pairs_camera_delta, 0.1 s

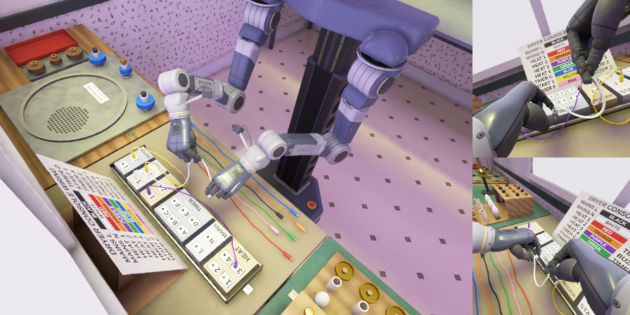R -118 6 943, 35 67 66, -23 74 -63, 0, tips 8 48 123, 19 42 122, 6 46 63, -10 43 56, -22 42 51. L -78 103 955, -53 55 65, 57 -34 75, 0, tips 15 -36 124, 16 -57 126, 7 -45 63, -10 -43 56, -22 -42 51. Base. Camera 920, 7 -62 -78

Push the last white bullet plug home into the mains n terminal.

R: position x=-3 y=+1 z=+30 rotation rx=-0.4 ry=+1.2 rz=-4.9 thumb thumb_x=+8 thumb_y=+15 thumb_z=-5 index index_x=+0 index_y=-8 index_z=-4 middle middle_x=+0 middle_y=-1 middle_z=+0 ring ring_x=+0 ring_y=+0 ring_z=+0 little little_x=+0 little_y=+0 little_z=+0 | L: position x=+0 y=+0 z=+0 grip=+1 thumb thumb_x=+2 thumb_y=-16 thumb_z=-6 index index_x=+2 index_y=+15 index_z=-6 middle middle_x=+0 middle_y=+0 middle_z=+0 ring ring_x=+0 ring_y=+0 ring_z=+0 little little_x=+0 little_y=+0 little_z=+0 | base forward=+0 left=+0 turn_left=+0.0
